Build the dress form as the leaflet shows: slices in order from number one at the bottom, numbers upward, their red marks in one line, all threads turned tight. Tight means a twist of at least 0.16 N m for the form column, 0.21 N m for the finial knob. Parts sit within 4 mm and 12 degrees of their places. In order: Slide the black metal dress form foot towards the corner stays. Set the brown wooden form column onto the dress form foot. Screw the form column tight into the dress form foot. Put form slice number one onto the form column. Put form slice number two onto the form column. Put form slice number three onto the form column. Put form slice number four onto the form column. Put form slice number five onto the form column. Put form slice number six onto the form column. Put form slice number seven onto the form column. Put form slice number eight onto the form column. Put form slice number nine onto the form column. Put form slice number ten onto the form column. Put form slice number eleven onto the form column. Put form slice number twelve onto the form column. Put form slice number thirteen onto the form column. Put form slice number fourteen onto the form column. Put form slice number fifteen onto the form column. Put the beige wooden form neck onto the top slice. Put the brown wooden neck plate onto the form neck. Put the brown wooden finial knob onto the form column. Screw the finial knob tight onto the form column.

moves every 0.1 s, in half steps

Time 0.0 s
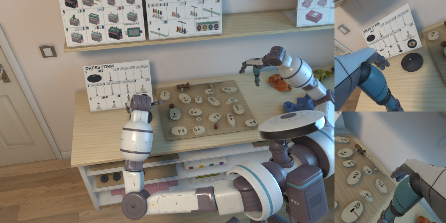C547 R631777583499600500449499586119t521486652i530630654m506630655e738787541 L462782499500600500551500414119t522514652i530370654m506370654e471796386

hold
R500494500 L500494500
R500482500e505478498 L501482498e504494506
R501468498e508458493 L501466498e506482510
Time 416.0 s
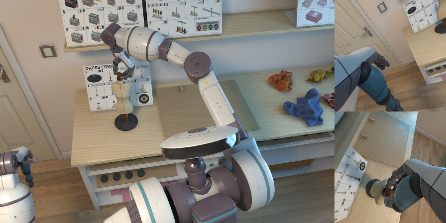C547 R438739542454589503588546494019t522539653i534578654m508577654e536685485 L355763409500600500538500407119t522514652i530370654m506370654e384791311

hold
R502498501t499509498i499495499m500496498
R501498503501494498500t500503499i500498499m500499499
R501498504501486498500t500499500i500501500m500501500
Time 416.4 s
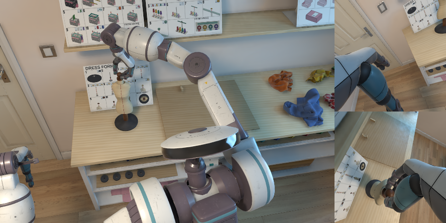C547 R438739542455589502589545496020t522538653i534579654m508577654e536685485 L355763409500600500538500407119t522514652i530370654m506370654e384791311

R501498504500476500500
R500500506500454500500t500499500i500501500m500501500
R499500508500430500500t500499500i500501500m500501500e515500507
R497500509500408500500t500497500i500503500m500503500e518500508
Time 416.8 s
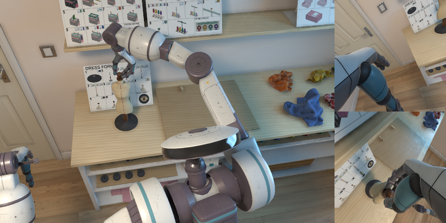C547 R439739543457589484584545531024t522536653i534580654m508579655e537686486 L355763409500600500538500407119t522514652i530370654m506370654e384791311

R493500508500396500500t500494500i500505500m500508500e518506510
R492502506500392500500t500494500m500506500e517512512
R492502506499390502500t500496500m501504500e512516515
R490500505499390502500t500499500e509518511
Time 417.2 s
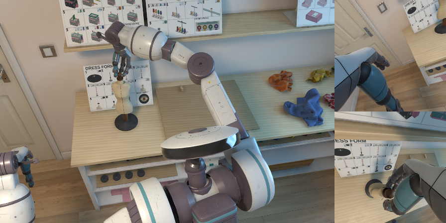C547 R438739543482589458537546581035t522530653i534585654m509586655e539688488 L355763409500600500538500407119t522514652i530370654m506370654e384791311

R491500503501390503500i499501500e502518511
R487502500501390503500e497524509
R488500498499390502500e490526505
R489500494500390500500e482528504
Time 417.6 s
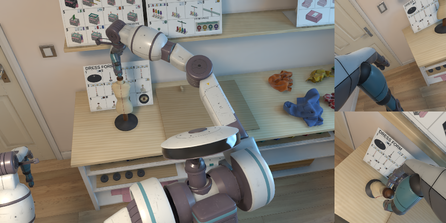C547 R437739543513589456476546585035t522530653i533586654m509586655e538693490 L355763409500600500538500407119t522514652i530370654m506370654e384791311

R490502492500392500500e478528501
R492502491499392502500e477526501
R494500492497390501500e468524494
R497500491498390499500e463522490
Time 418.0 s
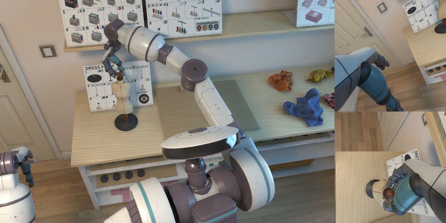C547 R437739542542589482418546534035t522530653i533586654m509586655e532698489 L355763409500600500538500407119t522514652i530370654m506370654e384791311

R499502491500398500500e469518492
R500502494500434500500
hold
hold
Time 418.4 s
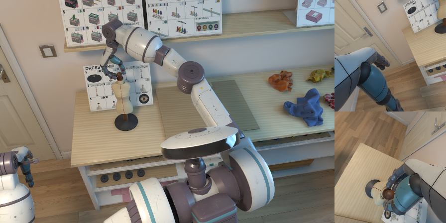C547 R437739542545589500411545500035t522530653i533586654m509586655e529701488 L355763409500600500538500407119t522514652i530370654m506370654e384791311

hold
R499500502t500501500i500499500m500498500
R499500504t500504500i500496500m500495500
R499500502501502498500m500495500
